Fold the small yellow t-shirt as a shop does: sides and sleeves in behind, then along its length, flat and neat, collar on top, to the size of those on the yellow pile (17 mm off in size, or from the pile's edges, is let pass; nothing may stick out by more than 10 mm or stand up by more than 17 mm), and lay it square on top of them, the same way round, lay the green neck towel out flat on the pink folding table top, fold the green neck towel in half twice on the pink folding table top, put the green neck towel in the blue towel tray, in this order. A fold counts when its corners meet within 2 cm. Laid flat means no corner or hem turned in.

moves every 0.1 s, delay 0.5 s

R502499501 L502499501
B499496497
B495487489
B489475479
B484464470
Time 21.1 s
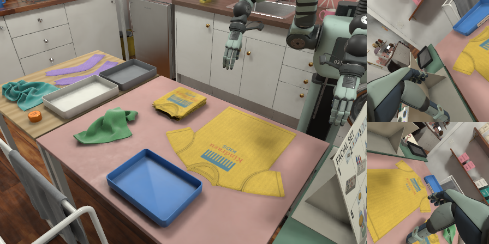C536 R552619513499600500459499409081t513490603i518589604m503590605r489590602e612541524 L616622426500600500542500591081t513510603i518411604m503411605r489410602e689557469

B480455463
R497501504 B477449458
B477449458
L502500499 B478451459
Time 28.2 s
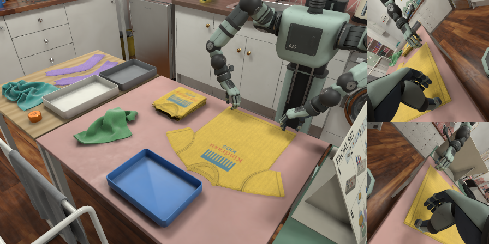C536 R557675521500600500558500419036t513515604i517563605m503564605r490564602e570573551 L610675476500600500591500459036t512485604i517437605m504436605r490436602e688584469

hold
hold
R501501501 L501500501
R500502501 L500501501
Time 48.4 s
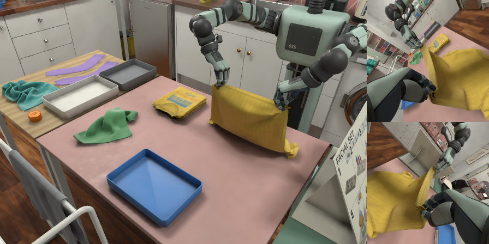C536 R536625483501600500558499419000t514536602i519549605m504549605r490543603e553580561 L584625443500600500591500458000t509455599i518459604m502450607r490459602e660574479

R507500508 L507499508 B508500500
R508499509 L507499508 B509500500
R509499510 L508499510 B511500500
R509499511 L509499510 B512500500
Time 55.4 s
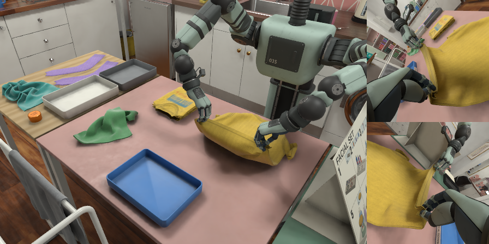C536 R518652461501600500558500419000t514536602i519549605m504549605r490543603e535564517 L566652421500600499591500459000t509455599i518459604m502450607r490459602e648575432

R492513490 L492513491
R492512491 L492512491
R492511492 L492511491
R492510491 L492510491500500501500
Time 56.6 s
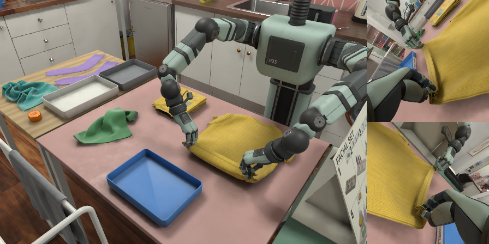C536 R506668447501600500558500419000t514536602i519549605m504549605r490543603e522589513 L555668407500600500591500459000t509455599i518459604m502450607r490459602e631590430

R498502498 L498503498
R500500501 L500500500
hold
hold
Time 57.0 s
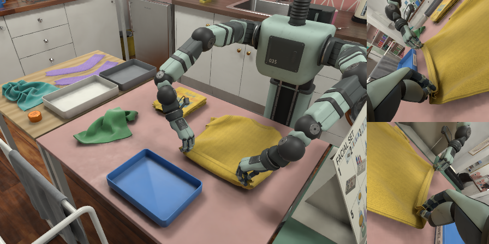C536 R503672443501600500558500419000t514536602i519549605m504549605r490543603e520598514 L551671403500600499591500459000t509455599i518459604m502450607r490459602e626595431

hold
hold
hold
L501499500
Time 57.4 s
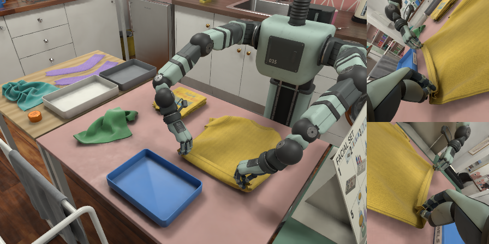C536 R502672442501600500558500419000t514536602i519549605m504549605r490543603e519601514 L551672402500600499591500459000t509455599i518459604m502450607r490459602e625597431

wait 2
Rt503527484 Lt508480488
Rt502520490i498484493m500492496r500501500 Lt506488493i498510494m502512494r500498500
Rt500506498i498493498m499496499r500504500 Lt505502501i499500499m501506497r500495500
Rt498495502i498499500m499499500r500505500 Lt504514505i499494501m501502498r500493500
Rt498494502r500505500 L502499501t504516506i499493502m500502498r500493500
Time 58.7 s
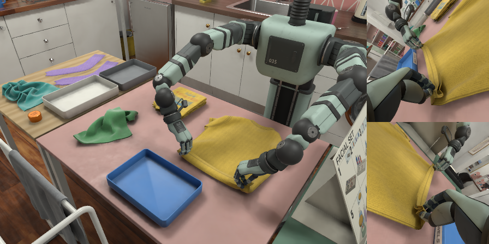C536 R502672442501600500558500419004t513532604i518549605m503549605r490548602e519601514 L551672402500600499591500459000t511464603i518454605m503451606r490453602e625597431

Rt500496500i500505500m500505500r500505500 L501499499t500504500i500495500m500495500r500495500
R499499502t500499500i500501500m500501500r500501500 L501499499t500502500i500498500m500498500r500498500
R498497501t500497500i500503500m500503500r500504500 L502498498t500505500i500495500m500495500r500495500
R498496501t500499500i500501500m500501500r500501500 L502496497t500501500i500499500m500499500r500499500
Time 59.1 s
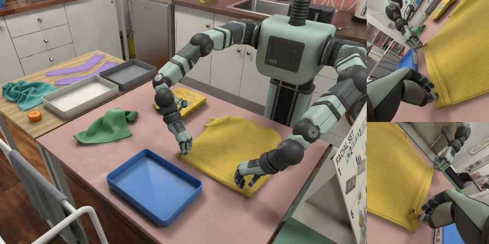C536 R502673442501600500558500419010t512527605i517550605m503550605r490551602e519602514 L551672401500600499591500459010t513472605i517450605m503450605r490450602e625597431

R498494502t500496500i500504500m500504500r500504500 L501494497t500504500i500496500m500496500r500496500
R497491502t501499500i500501500m500501500r500500499 L501491497t500502500i500499500m500498500r500499500
R498489502t501496500i500504500m500504500r500503500 L501489497t500505500i500495500m500495500r500496500
R499488502500501501500t500494500i500506500m500506500r500506500 L502488498t500507500i500493500m500493500r500493500
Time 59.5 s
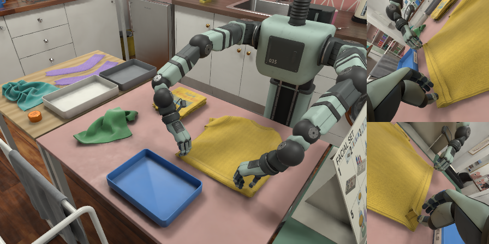C536 R501672442501600500558500419017t512525605i518554605m503554605r490554602e518603515 L551672400500600499591500459016t512475604i517447605m503446605r490446602e624598431

R501486503500502501500t500493500i500507500m500507500r500507500 L503486500501498500500r500494500
R503483504500504500500 L504482502501495500500
R504478506500508500500 L505478504500492500500
R505474508500512500500r500501500 L506475505499489500500
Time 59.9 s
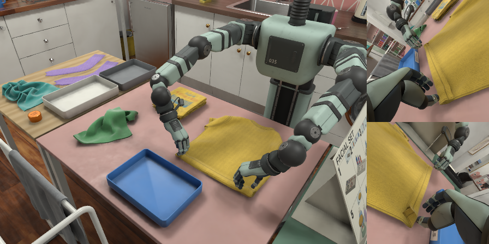C536 R498670442501600500558500419022t512522605i518556605m503556605r490557602e517604516 L551669398500600499591500459023t512478604i517443605m503443605r490442602e624597432

R507471509500514500500 L508471507499486500500e520480498
R507471509500515500500 L508471508500486500500e520482499
R504481507500509501500 L505481505500491500500e509488501
R501494503500503500500
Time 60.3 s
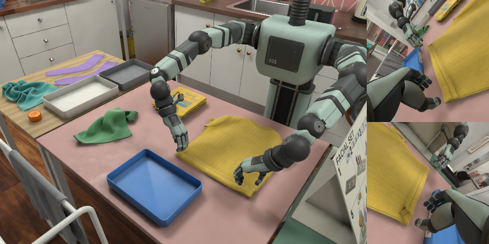C536 R498664442500600500555500417034t512516605i518563605m503563605r490563602e518597516 L552664398500600500593500462035t512484604i517437605m503437605r490436602e626593431

L499500501
R499501501500500500500
hold
hold
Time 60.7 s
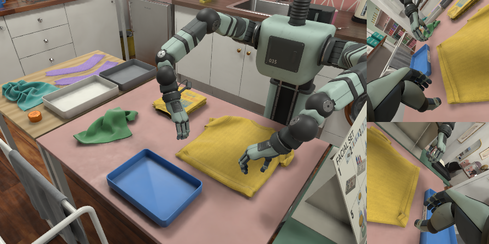C536 R500653445500600500537500407036t512515605i518564605m503564605r490564602e525576516 L555653400500600500598500481036t512485604i517436605m503436605r490436602e636583431

hold
hold
R500501500
hold
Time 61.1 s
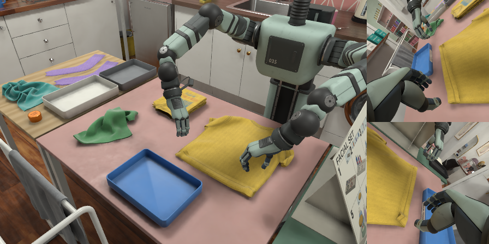C536 R499651446500600500535500406036t512515605i518564605m503564605r490564602e527574516 L554651400500600500599500483036t512485604i517436605m503436605r490436602e636582431

hold
hold
R502499501500503500500i500499500m500499500 L501499503500497500500i500501500m500501500
R503499502500506500500t500501500r500499500 L501499504500494500500t500499500r500501500
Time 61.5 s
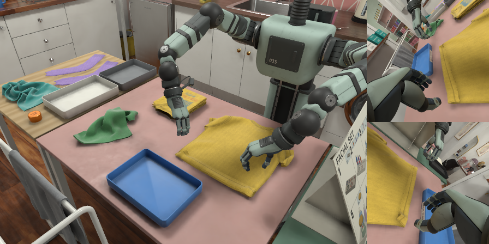C536 R500651446500600500535500406036t512515605i518564605m503564605r490564602e527574516 L555651400500600500599500483036t512485604i517436605m503436605r490436602e636581431

R504500502500507500500 L501499504500492500500t501495500
R505500502499508500500t500502500i500498500m500498500e510495495 L501500504500491500500t501490499i500503500m500502500r500502500
R505501502499509500500t500504500r500498500 L501502504500491501500t500499500i501500500m501500500
R505501502500510500500t501509498i500495499m500497499r500498500 L501502505500490501500t500494499i500504500m500503500r500502500
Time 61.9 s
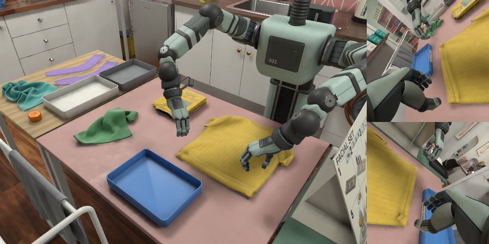C536 R500651446500600500534500406036t512515605i518564605m503564605r490564602e527574516 L555651400500600500599500484036t512485604i517436605m503436605r490436602e637581431

R505502502500511500500t500501500i500499500m500499500r500498500 L501502506500489500500t500503500i500501500m500502500
R505504502500511500500t500506499i500496500m500498500r500497500 L500503506500489500500t500501500m500501500
R505504502499512501500t499498501i500501501r500499500 L500504506500489500500t500501500r500502500
R506505502499512501500t500503500i500499500r500497500 L500505505499488501500t500494500i500503500m500501500r500503500
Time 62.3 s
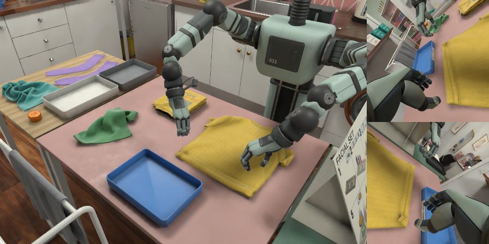C536 R501652446500600499523499403033t513517605i518562605m503562605r490563602e532570515 L555651402500600500600500496028t513479604i517438605m503438605r490437602e639580431

R506506501500512500500t501511497i500494498m500496499 L500506506499488501500t500501500i500501500r500501500
R506507501500512500500t500501500i500497500m500497500r500497500 L500507506500488500500t500499500i500504500m500505500r500503500
R506508501500513500500t500503500i500498500m500499500 L500508506500487500500t500494499i500504500m500502500
R505509502500513500500t500507498i500495499m500498499r500497500e508500496 L500509507500487500500t501484496i500508498m500504499r500504500
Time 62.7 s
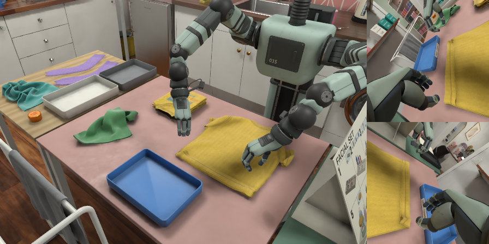C536 R503653446500600499507499400025t513522604i518559605m503560605r490560602e537566513 L555653404499600500599501512028t513480604i517440605m503439605r490439602e641580431

R506510501500512500500t500498501i500499500m500498500e503500499 L499510506500487500500t500500501i500501500m500502500r500502500
R506510501499512501500t500503499i500498500r500497500e501501499 L499511506499488500500t500502501i500501500m500501500r500503500
R505511501499513501500t501511496i500494498m501496499e500502499 L499511506499488500500t501494498i500505499m500504499
R505511501500512500500t500499501i500500501m500499501r500498500e499503498 L500511506500488500500t500501501i500500501m500502501r500502500
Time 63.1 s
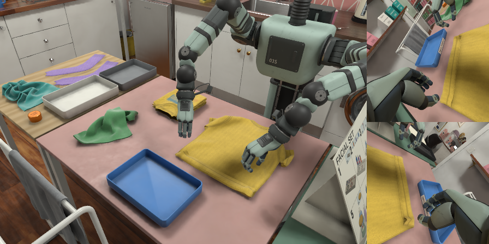C536 R505656446500600498490498400015t513528603i518555604m503557605r490558602e542565512 L555656406499600500596501529024t513478604i517442605m503441605r490441602e641580431

R506512501500512500500t500496501r500498500e501505495 L500512506500488500500t500501500i500499500m500500501r500502500
R505512501500511500500t500501500i500499500m500499500r500497500e501507495 L499512505500489501500t500496499i500502500m500501500r500503500
R505512501500510500500t499497501i500500501m500499500r500499500e497508496 L499513505500490500500t499502501i500500501m500502500r500501500
R505513500500510500500t499500501i500497500m500495500r500497500e495510496 L499513505500490500500t499499501i500503501m500505500r500503500
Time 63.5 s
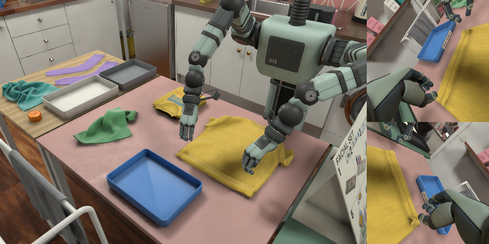C536 R508661446499600498469498405013t513529603i518553605m503555605r490554602e545564511 L554661408499600499587502549016t513473604i517446605m503444605r490445602e638581431

R504517500500510501500t500502499i500497499m500498499r500498500e497513493 L499516505499490500500t500502501i500499500m500501500
R504521501500509501500t500498501i500498500m500499500r500499500e496517491 L500520504499491500500t501489497i500507498m500504499r500503500
R504521500500508500500t500500501i500498500m500498500r500498500e496518491 L499521503500492500500t500499500i500503500m500503500
R503519500500507500500t501506499i500496499m500497500r500499500e495518492 L500520503500493500500t501493498i500505499m500503499
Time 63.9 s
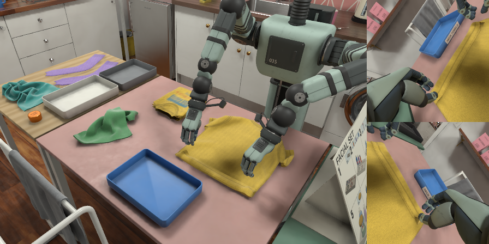C536 R510667446499600498453498412008t513531603i518551605m503553605r490552602e545566510 L554667410498600500577502563009t513469603i517448605m503446605r490448602e633584431

R502511501t500499500i500499500m500499500 L500511503t499504502i500498501m500500501
R501503502500501500500t500503499i500499500m500499500r500499500 Li500499500m500500501
Rt499497501i500502501 Lm500500501
R501499501
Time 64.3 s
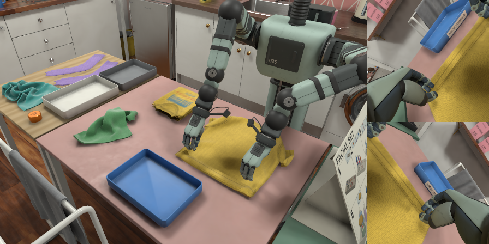C536 R512675446499600498440498420007t513531604i518549605m503551605r490550602e543572507 L553675411498600499567502574003t513466603i518451605m503450605r490451602e627589432

hold
Rr500501500
L500500501
R499499500
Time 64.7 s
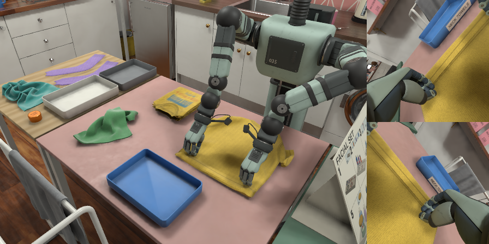C536 R512679446499600498436498423004t513532604i518547605m503549605r490549602e542574506 L553679412499600499564502577003t513468604i518452605m503451605r490451602e626591432

hold
hold
hold
R501501502 L500500501
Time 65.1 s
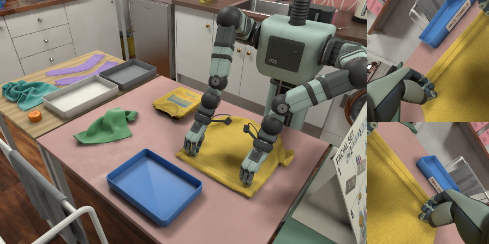C536 R512679446499600498436498423005t512530604i518548605m503548605r490548602e542574506 L553679412499600499564502577005t512469605i517452605m503452606r490451602e626591432

R501502502 L500501501
R500502501 L501502501
R500502501 L501502501
R501501501
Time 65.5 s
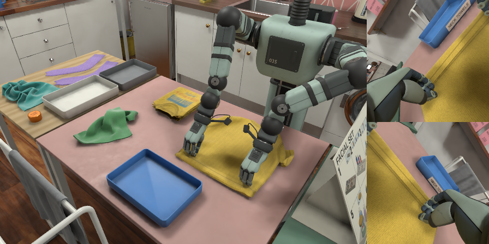C536 R512679445499600498436498423005t512530604i518548605m503548605r490549602e542575506 L553679412499600499564502577005t512469605i517452605m503452606r490451602e626591432

hold
L500500501
hold
Rt501500500
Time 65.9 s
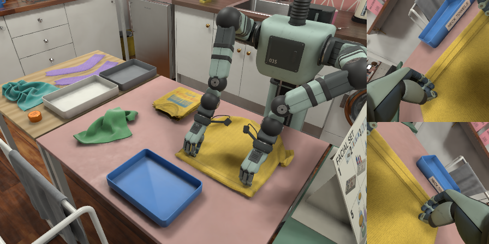C536 R512680446499600498436498423005t512530604i518548605m503548605r490549602e542575505 L553680412499600499564502577005t512469605i517452605m503452606r490451602e626591432

hold
Rt501499500i500501500m500501500r500501500 Lt501502499i500499500m500499499r500499500
R500501500 L500500500
R499501500t501497500i500503500m500502500r500502500 L500501500t501503499i500498500m500497499r500498500
R499501500 L499501500t500502500m500498500
R499501500t501495500i500505500m500504500r500502500 L499500500t500504501i500497501m500497501r500497500
R499501499m500504501 L499500500i500497501
R499501499t500494501i500506501m500505501r500503500 L499500499t500505501i500495501m500496501r500497500
R499501499t500494501i500506501m500505501 L499500499t500505500i500495500
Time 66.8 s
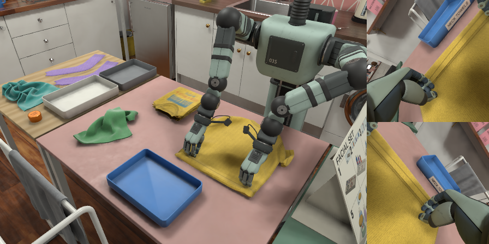C536 R512680445499600498436498423006t512530604i518548605m503549605r490550602e542576505 L553681412499600499564502577006t513470604i518451605m503451605r490451602e625592432

R499501499t501493501i500507501m500506501r500503500 Lt500506500i500494500m500495500r500497500
R499501500t501493501m500506501 L499500499t500506500i500495500m500495500
R499501500t501492501i500507500m500506500r500503500 L499500499t500507501i500495500m500495500r500497500
R499501500t501492501m500505500r500503500 L499500500t500506501i500495500m500495501
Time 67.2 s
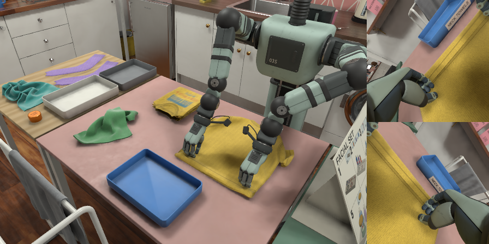C536 R512680445499600498436498423012t513527604i517552605m503551605r490552602e542576505 L553681411499600499564502577011t512472604i517449605m503449605r490448602e625592432

R499501500t501491500i501506500m500506500r500504500 L499500500t500507501i500494500m500495501r500496500
R499501500 L499500499i500496500m500496500r500497500
R499501500t500491500i500503500m500505500r500504500 Lt501508500i500498500m500495500r500496500
R498501499i500502500 L500501499i500501500
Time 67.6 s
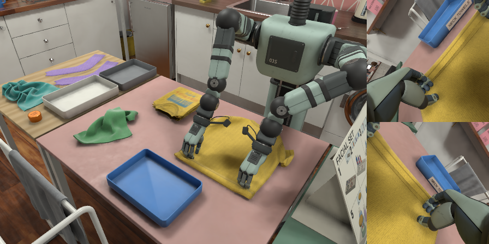C536 R511680444499600498437498423021t513523604i517557605m503556605r490555602e542576505 L552681410499600499564502577021t512477604i517444605m503444605r490445602e625592432

Rt500492500i500504500m500506500r500504500 L499501499t501508499i500499500m500497500r500496500
R499501500t500493500i500503500m500504500 L499500499
R498501500t500492500i500505500m500506500r500504500 L499500499t500508500i500496500m500496500r500496500
R498501499m500504500r500503500 L499500499t500506500i500496500r500497500
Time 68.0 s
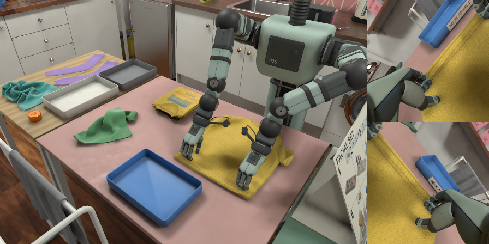C536 R510680444499600498437498423032t513517604i518563605m503562605r490559602e541577505 L551681410499600499564502577030t512482605i517438605m503439605r490441602e624592432

R498501499t500492500i500506500m500506500r500505500 L499500499t500507500i500493500m500493500r500495500
R498501499 L498500499i500494500m500494500
Rt500492500i499507500m500506500r500505500 L498500498t500506500i500493500m500493500r500496500
R498501500i499505499 L499500499t500506500i500496500m500494500r500496500
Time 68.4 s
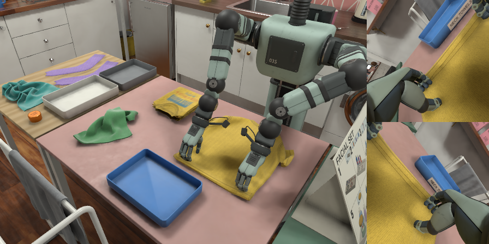C536 R510680443499600498436498423041t513513604i518565605m503566605r490563602e541577505 L551681409499600499564502577037t513487604i517438605m503437605r490437602e624592433

R498501499t500492499i499507499m500506500r500505500 L499500499t500506500i500496500m500493500r500495500
R498501499i500503500r500504500 L498500499t500506500m500494500
R498501499t500492499m501506500r500506500 L498500498t500506500i500496500m500493500r500495500
R498501499 L498500498t500506499i500496500m500494499r500496500
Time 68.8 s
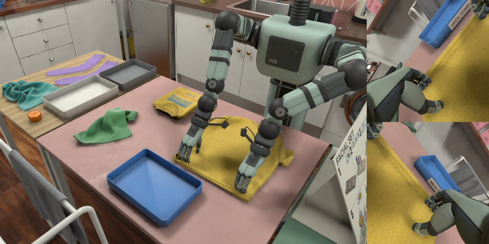C536 R509680442499600498437498423052t513507604i518571605m503572605r490568602e541578505 L550681408499600499564502577049t513493604i518431605m503431605r490432602e623593433

R498500499t501492500i500502501m500507500r500506500 L498500498t500506499i500496500m500494499r500495500
R498500498m500507500 L498500498t500507499i500495500m500494499r500495500
R497501498t501495500i501504500m500507500r500504500 L498500498t500506500i500495500m500498501r500495500
R498500498t500496499i501506499m500506499r500504500 L499500499t500506500i500494500m500499501r500495500
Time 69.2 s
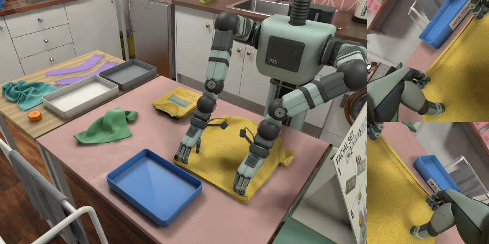C536 R508680441499600498437498423064t513501604i517577605m503577605r489573602e541579504 L549681407499600499564502577060t513498604i518427605m503424605r490427602e622593433

R498500499t500495499i501509499m500508500r500506500 L499500498m500501501
R498501498t500495498i500510498m499508499r500506500 L498500498t500505499i500495500m500497501r500495500
R497500498i500507498m499507500 L497500498t500503499m500497500
R497500498t500496498i500505498m499508499r500505500 L497500498t500505498i500495499m500492500r500494500
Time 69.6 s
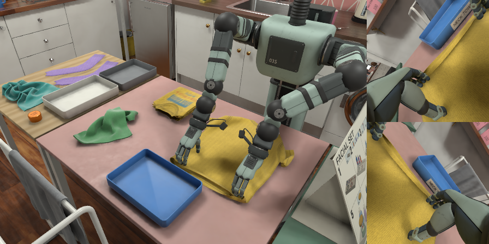C536 R507680440499600498437498423074t513494604i517578606m504582605r489579602e540580504 L548681406499600499564502577071t513504603i518423605m503418604r489422602e622593433

R498500498i500502499 L498500498i500496499m500492500r500495500
Rt500500501 Lm500493499
Rt500503502m500501500 Lt500499501m500495500
Ri500501500m500499501 Lt500497501m500497499
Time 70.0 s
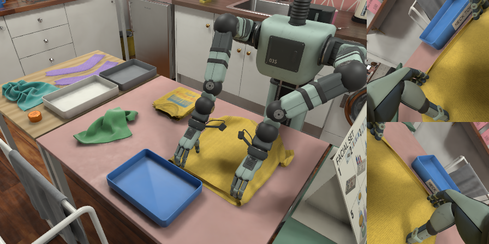C536 R506680439499600498437498423081t513489603i518588605m504589605r489585602e540581504 L547681405499600499564502577080t513510603i518416605m503417605r489417602e621594433

Rm500498501 L501499501m501499500
Rt500503501i500502499m500497501 Lt500498501
Lt500498501m500502500
R500500501m500496501 Lm500503500
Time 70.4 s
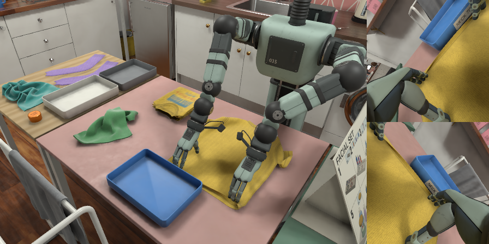C536 R505681438499600498437498423081t513486602i518588605m503595604r489590602e540581504 L546681404499600498564502577081t513514602i518411604m503409605r489410602e620594434

Rm500496500
hold
Rm500497500 L499499499
R500500501m500498500 L496499496e495507501
